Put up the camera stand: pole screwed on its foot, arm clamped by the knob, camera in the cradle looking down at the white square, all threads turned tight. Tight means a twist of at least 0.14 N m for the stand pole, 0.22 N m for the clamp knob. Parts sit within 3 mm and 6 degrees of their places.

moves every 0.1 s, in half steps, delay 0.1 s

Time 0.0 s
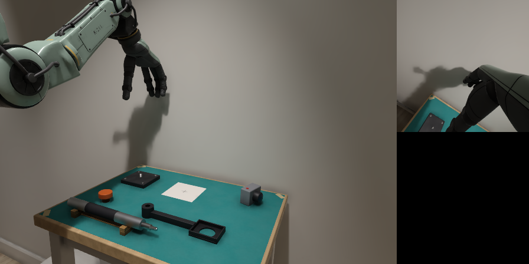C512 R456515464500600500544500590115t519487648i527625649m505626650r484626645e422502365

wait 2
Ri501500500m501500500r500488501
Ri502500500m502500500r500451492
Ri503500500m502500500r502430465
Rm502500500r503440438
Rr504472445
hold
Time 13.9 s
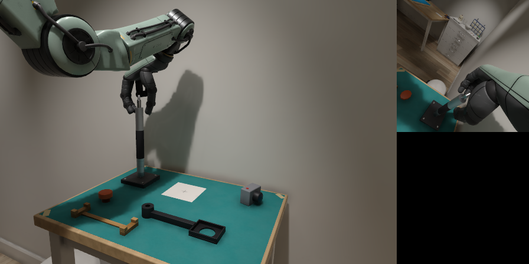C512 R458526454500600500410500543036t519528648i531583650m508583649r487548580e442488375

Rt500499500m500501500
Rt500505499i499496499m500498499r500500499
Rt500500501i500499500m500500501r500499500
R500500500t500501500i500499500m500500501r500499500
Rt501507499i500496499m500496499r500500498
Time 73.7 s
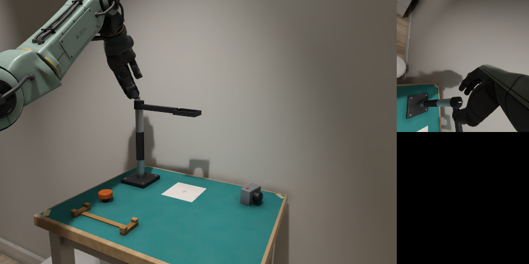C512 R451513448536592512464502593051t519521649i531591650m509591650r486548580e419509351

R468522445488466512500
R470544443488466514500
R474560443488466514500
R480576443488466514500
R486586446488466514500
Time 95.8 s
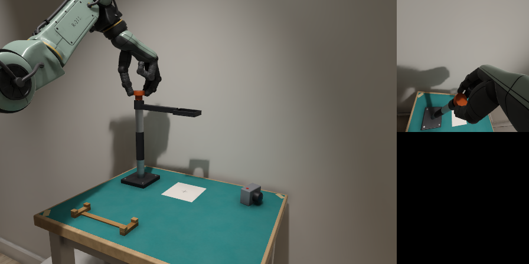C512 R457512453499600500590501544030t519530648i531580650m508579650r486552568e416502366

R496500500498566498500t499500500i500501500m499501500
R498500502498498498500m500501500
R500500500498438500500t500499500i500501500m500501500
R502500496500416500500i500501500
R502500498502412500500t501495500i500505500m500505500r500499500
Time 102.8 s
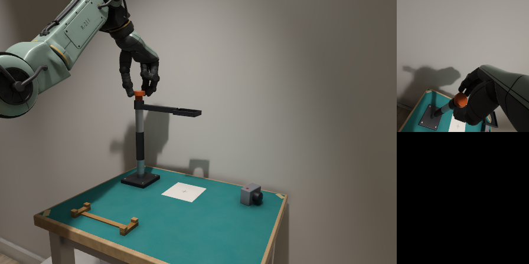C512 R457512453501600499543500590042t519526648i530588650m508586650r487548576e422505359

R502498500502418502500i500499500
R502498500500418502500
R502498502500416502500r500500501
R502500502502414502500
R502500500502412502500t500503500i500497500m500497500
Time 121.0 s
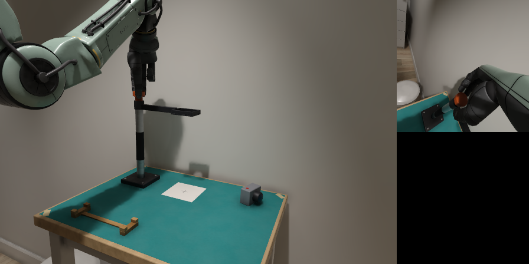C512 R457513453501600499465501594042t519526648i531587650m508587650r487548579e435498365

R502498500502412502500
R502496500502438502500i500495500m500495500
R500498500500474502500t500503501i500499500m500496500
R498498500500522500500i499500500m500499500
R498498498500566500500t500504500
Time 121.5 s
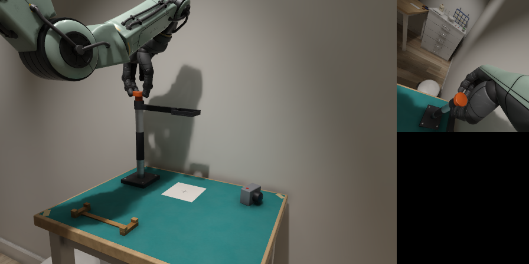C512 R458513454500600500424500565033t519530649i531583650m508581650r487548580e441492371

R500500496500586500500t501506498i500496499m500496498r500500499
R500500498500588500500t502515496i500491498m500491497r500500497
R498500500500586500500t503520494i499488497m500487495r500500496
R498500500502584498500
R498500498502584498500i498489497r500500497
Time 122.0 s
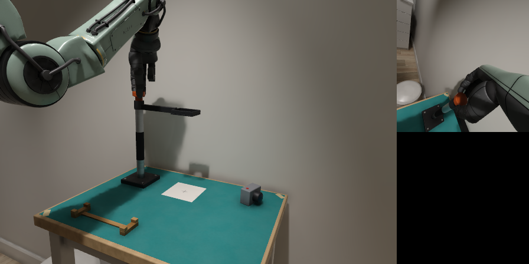C512 R457513453499600499493501600029t519532648i531581650m508580650r487548576e428503360

R498498498500584498500r500500497
R498498500500582498500m499489496r500500497
R498500502500582498500t502518496i499490498r500501497
R498498500500584498500t502513497i499492499m500492498r500500498
R498498500498586498500t501505499i500498499m500497499r500500501
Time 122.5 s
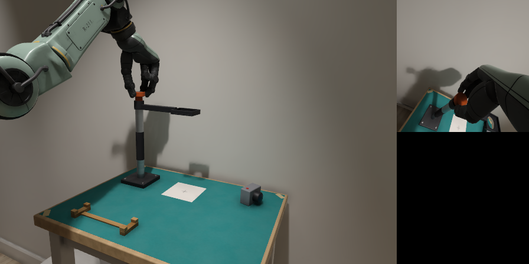C512 R457513453499600500567500574029t519532648i531581650m508579649r487549572e418505361

R498500502498578498500t500500499i500500499m501500500
R498500502500520498500t500499500i500501500m500501500
R500498500500454500500
R502498498500422500500t501500500i500501500m500501499
R502500498500418500500t500498500i500503500m500503500
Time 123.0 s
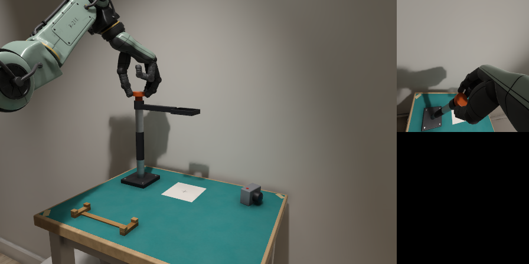C512 R457512453500600500577500564033t519530648i531583650m508581650r487549573e418505361

R500500500500418500500t500496500i499504500m500505500
R500502502500418502500t500497500m500503500
R502500502500418502500t500498500i500501500m500503500r500500503
R504500500500416502500t500499500r500500505
R502500500500416502500t500503500i500497500m500497500r500500506
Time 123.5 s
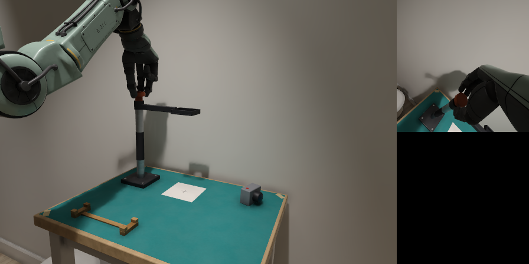C512 R457513453501600499509501600040t519527648i531586650m508586650r487548575e428503360

R502500500500416502500t500504500i500495500m500495500
R502498500500426502500i500495500m500495500
R502498500500458502500t500503500i500495500m500495500
R500500500500498502500t500503500i500500499m500495500
R498500498500544502500t500499500i500498500m500499500
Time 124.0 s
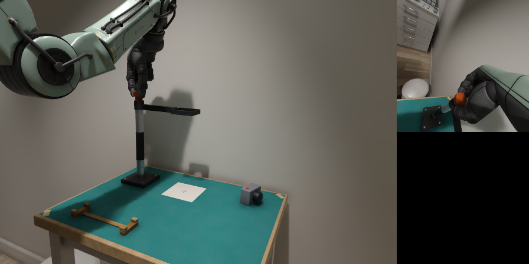C512 R458513453500600500452500588032t520530648i531582650m508580650r487549580e436497365

R498500498500564500500t501510498i499494499m500496498r500500498
R498500498500542500500t503521495i499488498m499491496r500500496
Rt503527492i498486496m499486494
R502500500t504525492r500500496
Rt504526492i498485496m500485495r500500497
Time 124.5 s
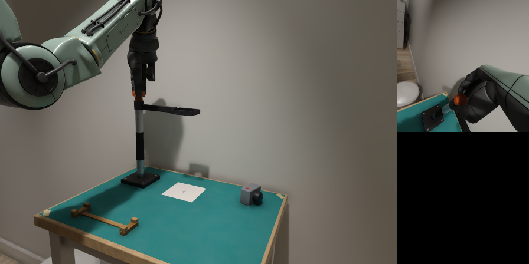C512 R457513453500600500483500598028t519533648i531580650m508580650r487549576e431501362

R500500500500510498500r500500497
R500500500500542498500r500501497
R500500498500570500500r500501497
R500500498500558500500
Rr500501497
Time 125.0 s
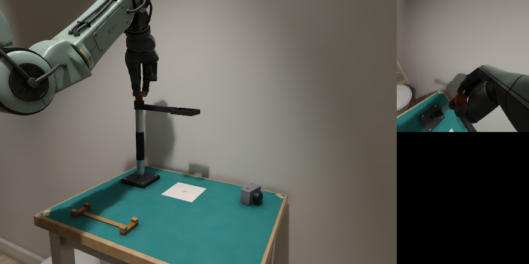C512 R457512453500600500517500599028t518533648i532580650m508580650r487550571e425504359

hold
R502500500500500500500t506527492r500501498
R500500500500502500500r500501498
R500500498500526500500
R500500500500560500500
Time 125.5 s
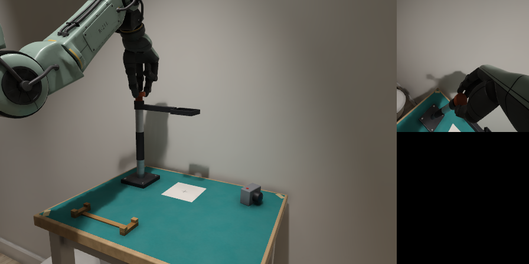C512 R457512453500600500525500597028t518533648i532579650m508580650r487551568e424505359

R498500500500568498500
R498500500500542498500
Rt508527492m499485494
R502500498
hold
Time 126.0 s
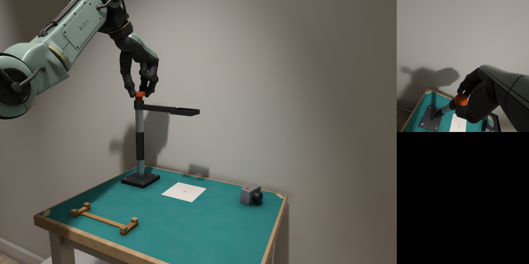C512 R457512453500600501559500581027t516533648i532579650m509580650r487551567e420505360

R500500498498512500500t510527492
R500500500498542500500
R500500500500560500500
R500500500500540500500
Rt511527491
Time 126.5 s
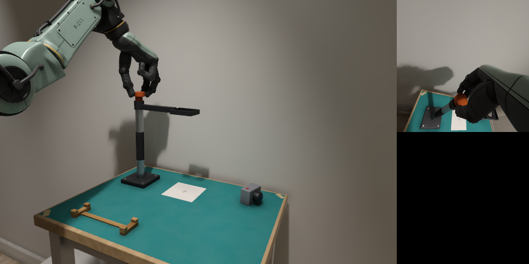C512 R457512453500600500579500561027t516533648i532578650m509580650r487551567e417504363

hold
Rt513527491
R500500500500514500500
R500500500500544500500t514528492
R500500500500562500500
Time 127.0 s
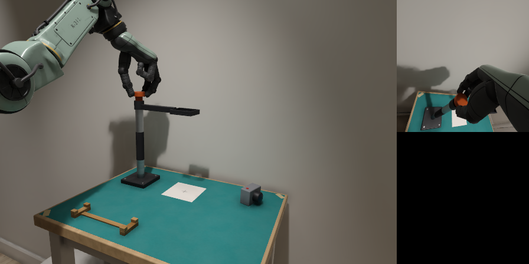C512 R457512453500600500585500553027t516533648i532578650m509580650r487551567e416503365

R498500500498542500500
R500500500t516528491i496487496
hold
Rt518528491m498484494
R500500500500510500500
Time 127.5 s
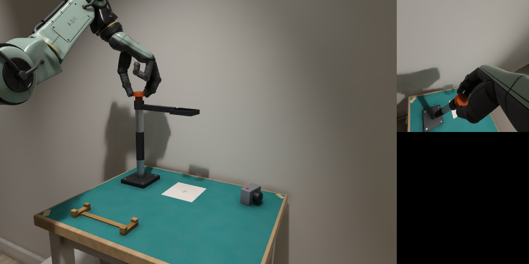C512 R457512454500600500595500532027t514533648i532578650m509580650r487551567e415501369

R500500500500528500500t519528490m499484493
R500500500500540500500
R500500500500528498500
hold
hold
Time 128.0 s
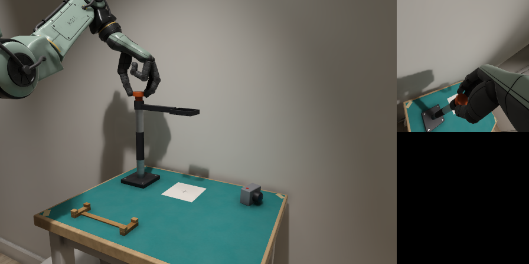C512 R457513454501600500599499514026t522533648i531577650m508581650r487551567e414499372

Rt508526492m499482493
Rt500514496i498493498m499489496
Rt498502500i500499500m500497500
Rt497498500i500501500m501501500
Rt498498500i500501500m501501500
Ri500501500
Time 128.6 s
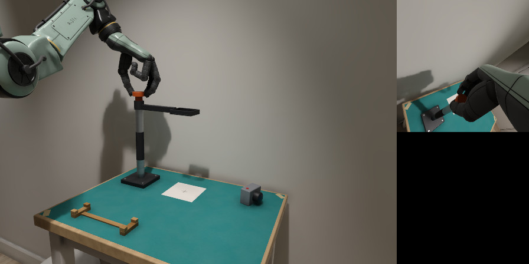C512 R457512454501600500599499512027t529534648i531578650m508582650r487551567e414498372

Rt498499500i500501500m500501500
Rt498496500i500503500m500504500
Rt494492500i499509499m500507499r500498505
Rt491492501i499509500m500504500r500497507
Rt493496501i499506500m500501500r500497508
R500500500i500501500r500499507
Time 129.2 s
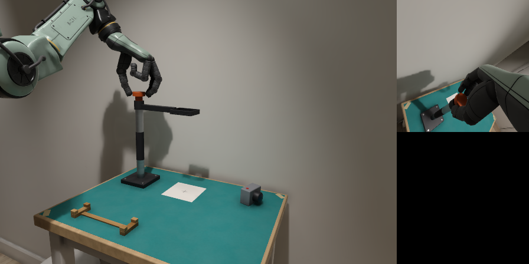C512 R457512454501600500599499512043t522525648i531587650m508588650r487549573e414499372

R500500498i500499500m500499500r500500505
R500500496500488502500r500501504
R500500498500454502500
R502500498500424500500r500500501
R502500498500414500500
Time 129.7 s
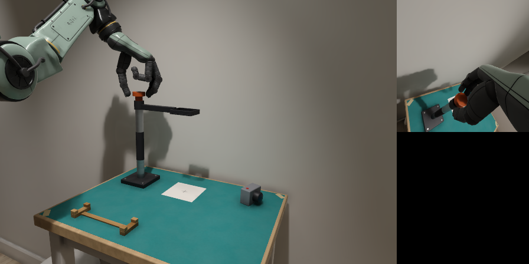C512 R457513453500600500594500535043t520525649i531587650m508587650r487549580e415502366

R502500498500414500500t499500500
R502500500502416500500
R502500500502418502500m500499500
R502500500500418502500t500504500i500497500m500496500
R502500500502418502500t500505500i500496500m500495500
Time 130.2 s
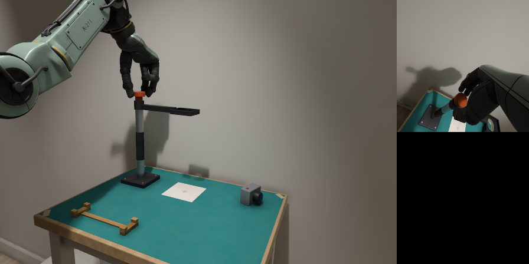C512 R457513453500600499539501592042t519525649i531587650m508587650r487548580e424505359

R502498500502432502500t500505500i500495500m500495500
R502498500502464500500t500505500i500495500m500495500
R500500500500498500500t500504500i500495500m500494500
R496502498500528502500t500499500i500501500m500498500
R496502500500548502500t501509498i499497499m500496498r500500499
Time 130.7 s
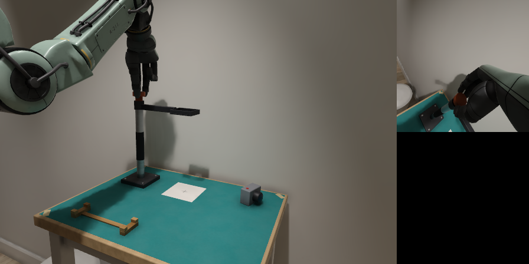C512 R457512453500600500506500600031t519530649i531581650m508580651r487548580e427504360

R498502500500554500500t503519495i499492498m499491496r500500497
R500500500500546498500t504529491i499487496m499486494r500500496
R500500500500526498500
Ri498488497m499484494r500500497
R502498498500502500500t509527491r500500497
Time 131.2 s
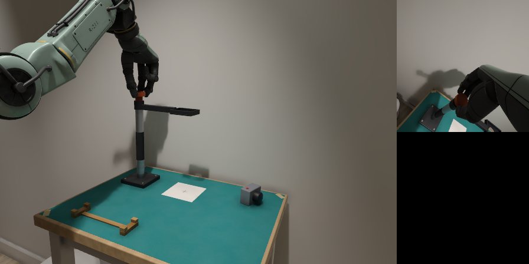C512 R457513453500600500540500592028t515533648i531579649m508581650r487548576e422505359

Rr500500497
R500498500500510500500t510527492r500501497
R500500500500530500500r500501497
R500500500500538500500
Rt512527492r500501497
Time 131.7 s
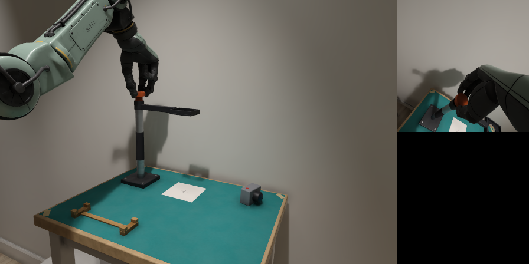C512 R457513453500600501552500585027t514533648i532578649m508580650r487549571e420505359

R500498500498508500500t514527492
Rt516527492r500501498
hold
Rt517528492i497489497r500501499
R500500500500502500500t514524493i497490497m499487495
R500500500500498500500t506510498i499496499m500494498
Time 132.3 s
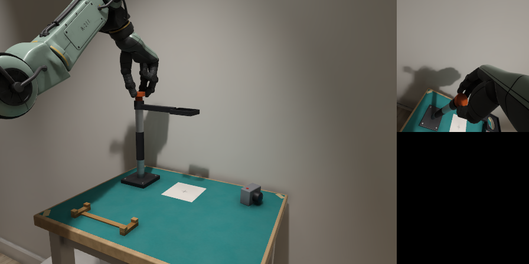C512 R457513453500600500557500582027t513533648i532578650m508580650r487551568e420505360

R500500500500494500500t500499500i501500500m501500500r500499501
R500500500500496500500i500501500m500501500
R500498500t500501500i499500500m499500500
R500480500t500501500i499500500
R500460500t501500500i500501500m500501500
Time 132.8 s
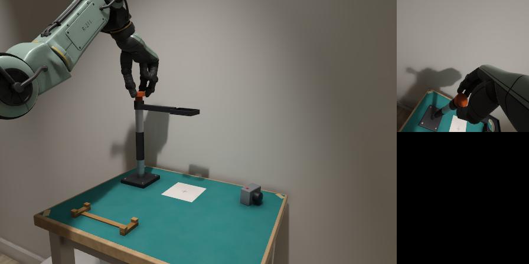C512 R457512453500600500553500585031t512531648i532580650m508582650r487550568e421505360

R500466498t501495500i500505500m501505500
Rt504492500i500509500m501508500r500499505
R500498500t505489500i499511500m500510499r500499506
Rt505489500i499512500m500511499r500498508
Rt503492500m500508500r500499506
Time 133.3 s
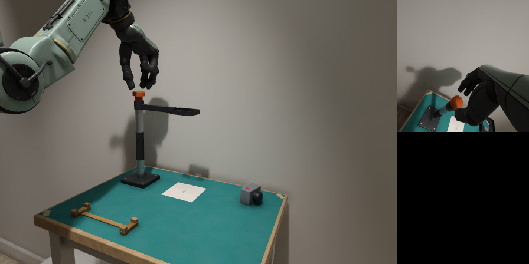C512 R457506453500600500554500584049t517522648i531590650m508591650r487549573e422503363

Rt501495500i499506500m500504500
Rt501492502i498509502m499489495
Rt500484502i494518502m498470479r500500501
Rt501477500i493519500m499460457r500500501
Rt501481498i493515498m500470453r500500501
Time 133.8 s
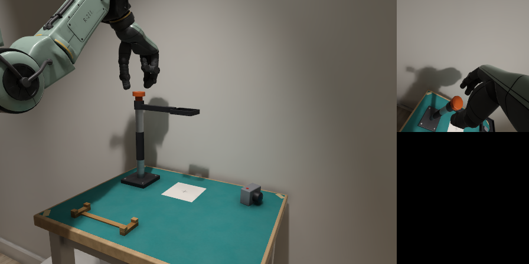C512 R457506453500600500554500584068t519505650i527610652m507574636r487548579e421503363

Rt500486497i494512496m501487464
Rt500493498m501497483
Ri498503499m501499493
hold
Rt500504501i500499500
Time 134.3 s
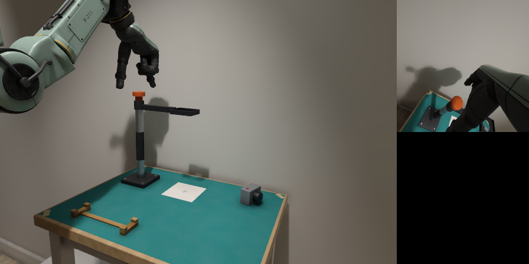C512 R457506453500600500554500584080t519487647i520622649m508552591r487548579e421503363

R516500490498498500500t500509502i500495501m500500499
R539500477t500512501i500492500
R563502464498496502500t500513500i500494499
R581506454t500511500i500495499
R591510451498498500500t500505500i500494499
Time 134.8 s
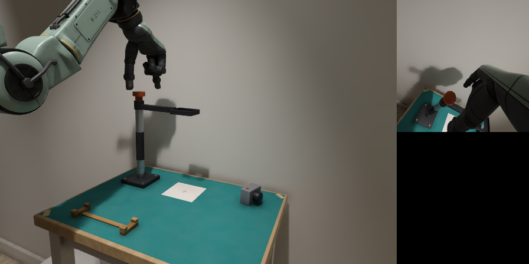C512 R467507447499600499552501586061t520502649i520611650m508552590r487548579e427504359

R593516451498498500500t500505500
R593520455498498500500i500496500
R593526457i500498500
R593532461t500508500i500491500m500500498r500500499
R591538463498500498500t500501500i500498500m500501500r500500501
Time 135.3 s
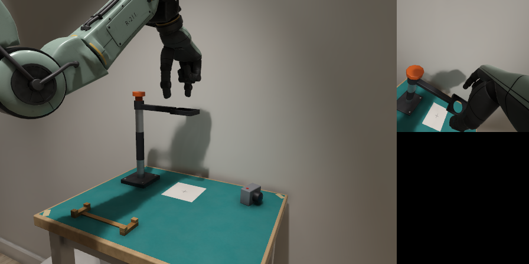C512 R493513434499600497550503586051t520508649i520605650m508552590r487548579e438503353

R589544466498502498500m500500501
R587550470m500500501r500500501
R583558474498504498500
R579564480498506496500
R574572486500506494500
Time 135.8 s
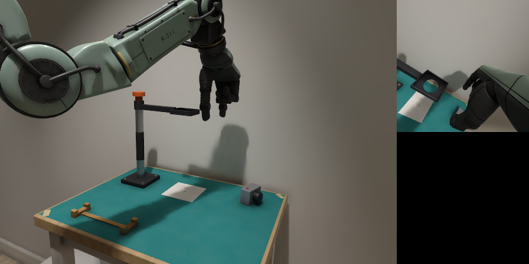C512 R517527426499600495552505585050t520509649i520603650m508552590r487548580e446501349

R568578490500508496500
R560584496500512496500
R552590499500514492500
R538594505500516492500
R526590507500520492500
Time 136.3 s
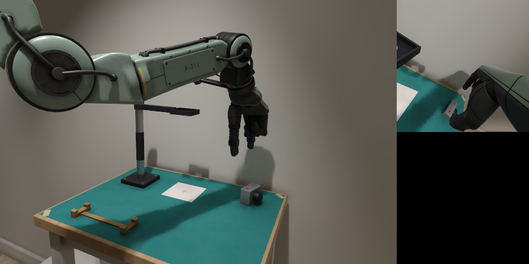C512 R535550424502600495560503580050t520509649i520603650m508552590r487548580e451499349

R514576506500518492500
R504560506500512492500
R500536504
hold
R498500502
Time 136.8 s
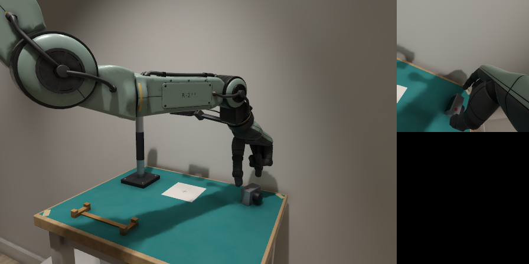C512 R538566424505600494569501572050t520509649i520603650m508552590r487548580e450499350

hold
hold
R498516502500502500500
R498538502502502500500t500502500i500499500
R498544502
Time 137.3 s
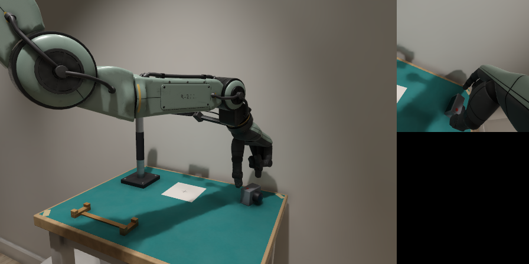C512 R538569425506600494570500572050t520509649i520603650m508552590r487548580e450499351

R500534500t500507500i500493500m500500499r500500498
R500522500t500502500i500498500m499500500r500500499
R500512500t500501500m500500501
Rt500509500i500492500m500500499r500500499
Rt500501500i500499500m501500500r500500501
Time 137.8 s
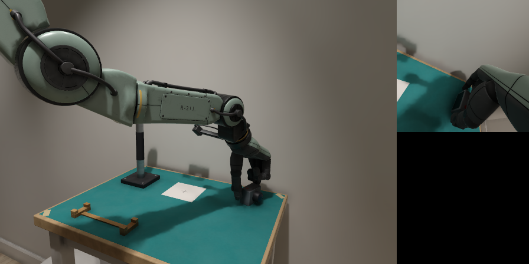C512 R538576425506600495570500572044t520513649i520600650m508552590r487548579e451498351

Rt500506500i500493500m500500498r500501500
R500502500t501513498i501487498m500500496r500501497
Rt501523496i502477496r500500496
Rt502525495i503476495m500500496r500500496
Rt502526495i503475495m500500496r500500497
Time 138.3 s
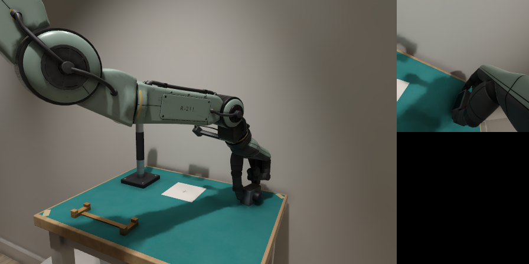C512 R538576425506600495570500572032t520521648i520592649m508553585r487549576e451498351

R500490500m500500496r500500497
R498478500m500500496r500501497
R500466500m500500496r500501497
R500454500
R500462500m500501497r500501497
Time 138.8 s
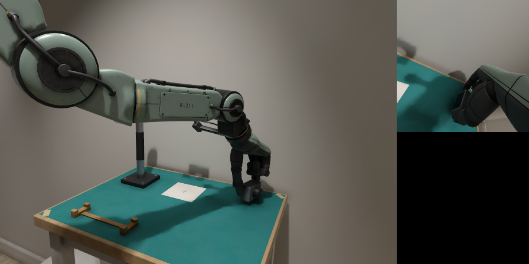C512 R538571425506600495570500572032t520521648i520592650m508553579r487550571e450499350

hold
hold
Rm500501499r500501498
R500498500
R500494498502502498500
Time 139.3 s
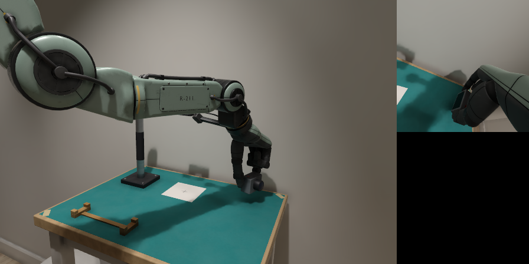C512 R538568425506600495570500572033t520521648i520592650m508554576r487551568e450499350

R500486498512508496500
R498478496522512497500
R496474492528516495500
R496472490530518493500
R494470492530518493500
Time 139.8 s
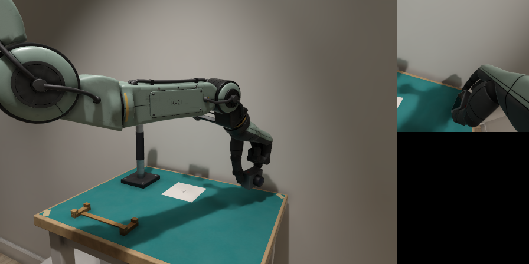C512 R537562424510599512577485563033t520521648i520592650m508554576r487552567e442506343

R494462494530518493500
R492456494532518495500
R488448492532518495500
R482440491530518495500
R476432493530518495500
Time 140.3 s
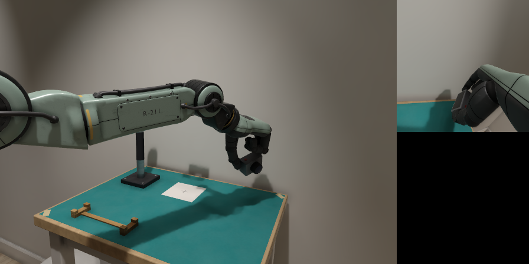C512 R535550423520590538584465540033t520521648i520592649m508554576r487552567e430512334

R470426497532518497500
R462420501532516499500
R456416503532516501500
R448418505534516503500
R442422506534514503500
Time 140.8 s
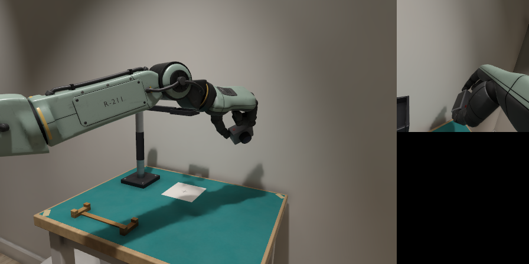C512 R526527424529575560588455513033t520521648i519592649m508554576r487552567e418516327

R438430510534514505500
R436440514534514507500
R438452516534512509500
R442464514534510509500
R446472514534510509500
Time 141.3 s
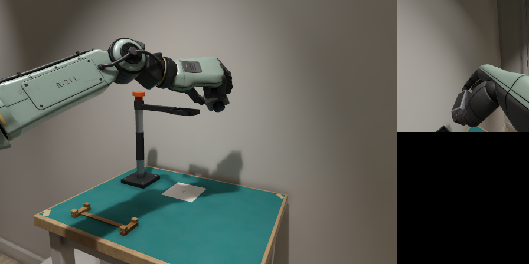C512 R509509428535555576591460487033t520521648i519592649m508554576r487552567e409517321

R450484513534510511500
R456492513534510511500
R462502511534510511500
R468508511536510511500
R474514509536510511500
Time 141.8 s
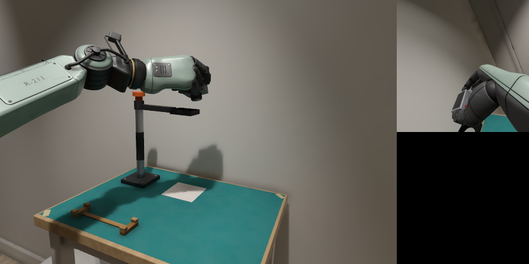C512 R496505432539531587592477467033t519521648i519592649m508554576r487552567e405517317

R478518505534508511500
R484526504534508513500
R490530504530508511500
R496532502520506507500
R500530500510504504500
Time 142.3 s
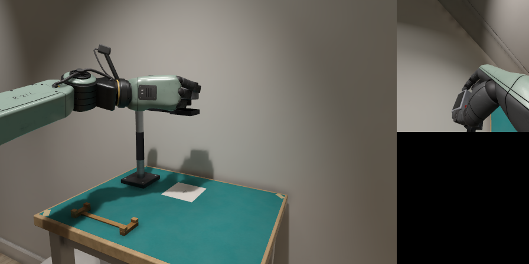C512 R491511433544509589590497456033t519521648i519592649m508554576r487552567e405517317

R500516500
hold
hold
R500508498504498500500
R500518496506498498500
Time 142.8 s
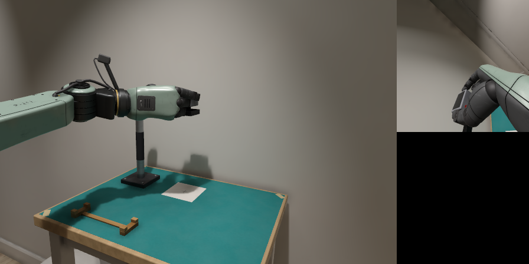C512 R492514433545506589589500455033t519521648i519592649m508554576r487552567e405517317

R500518498
R500514500
R500512502
R500514502
R502512502
